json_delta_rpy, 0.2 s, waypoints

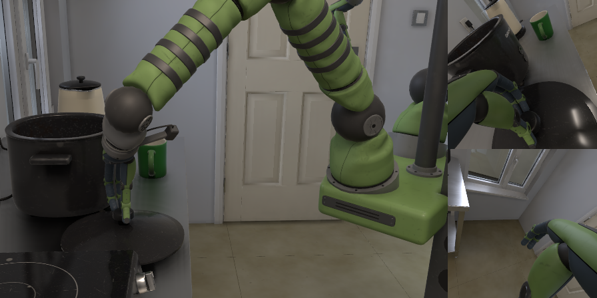R 394 -221 1219, 0 0 -100, 100 0 0, 118, tips 15 -28 141, 23 110 144, 6 110 144. L 300 732 979, 0 0 -100, -93 38 0, 38, tips 14 -16 147, 23 -70 144, 6 -69 144. Camera -448 1327 1407, 61 -73 -30, -76 -64 2

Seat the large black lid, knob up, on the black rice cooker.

{"right": {"position": {"x": -0.2, "y": -0.5, "z": 0.0}, "rotation": {"roll": 0.1, "pitch": -0.1, "yaw": 0.0}}, "left": {"position": {"x": -5.2, "y": 0.7, "z": 64.8}, "rotation": {"roll": -0.1, "pitch": -0.1, "yaw": 0.5}, "grip": 0.20, "thumb": {"thumb_x": 3.8, "thumb_y": -33.5, "thumb_z": -1.7}, "index": {"index_x": -2.8, "index_y": 24.7, "index_z": -8.5}, "middle": {"middle_x": -0.1, "middle_y": 11.9, "middle_z": -4.4}}}
